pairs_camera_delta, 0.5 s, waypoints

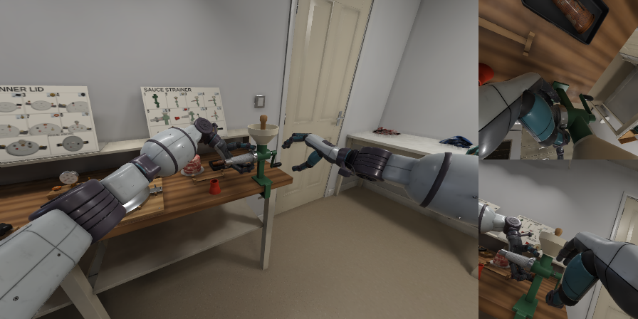R 211 -13 641, -55 36 76, -29 -93 23, 76, tips 21 9 153, 30 106 155, 6 106 155. L 55 -11 735, 99 8 -6, 4 -89 -46, 72, tips 21 -12 153, 30 -104 155, 5 -104 155. Base. Head -4 23. Camera 1265, 0 -92 -39

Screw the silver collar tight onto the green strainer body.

R: position x=+0 y=+0 z=+0 rotation rx=+0.0 ry=+0.0 rz=+0.0 thumb thumb_x=+0 thumb_y=+0 thumb_z=+0 index index_x=+0 index_y=+0 index_z=+0 middle middle_x=+0 middle_y=+0 middle_z=+0 | L: position x=+0 y=+0 z=+0 rotation rx=-1.9 ry=+0.6 rz=-0.5 grip=-8 thumb thumb_x=+0 thumb_y=-6 thumb_z=+0 index index_x=+0 index_y=+4 index_z=+0 middle middle_x=+1 middle_y=+5 middle_z=+0 | base forward=+0 left=+0 turn_left=+0.0
